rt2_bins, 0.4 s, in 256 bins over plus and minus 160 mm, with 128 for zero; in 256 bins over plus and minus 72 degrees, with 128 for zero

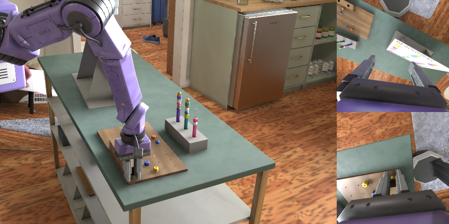R 332 -453 28, 0 0 -100, -97 26 1, 20. L 563 43 402, 0 0 -100, 0 100 0, 94. Base. Camera -214 -1241 721, 58 68 -45, 77 -64 4

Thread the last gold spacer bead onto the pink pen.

0 128 128 126 128 128 128 201 128 128 128 128 128 128 0 128 128 128
